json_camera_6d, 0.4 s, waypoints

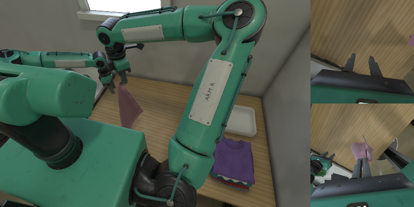R -132 -98 689, 6 64 77, 48 66 -58, 4. L -257 -88 997, 15 66 74, 5 74 -67, 38. Base. Camera 871, -5 -64 -77
{"right": {"position": [-0.132, -0.098, 0.689], "rotation": [0.876, -0.401, 0.268, 0.479, 0.659, -0.581], "gripper": 0.004}, "left": {"position": [-0.257, -0.088, 0.997], "rotation": [0.988, -0.139, -0.073, 0.054, 0.738, -0.673], "gripper": 0.038}, "base": [0.000, 0.000, 0.000]}

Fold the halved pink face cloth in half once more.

{"right": {"position": [-0.132, -0.098, 0.689], "rotation": [0.877, -0.399, 0.267, 0.477, 0.660, -0.581], "gripper": 0.000}, "left": {"position": [-0.257, -0.087, 0.997], "rotation": [0.988, -0.138, -0.072, 0.054, 0.737, -0.673], "gripper": 0.038}, "base": [0.000, 0.000, 0.000]}
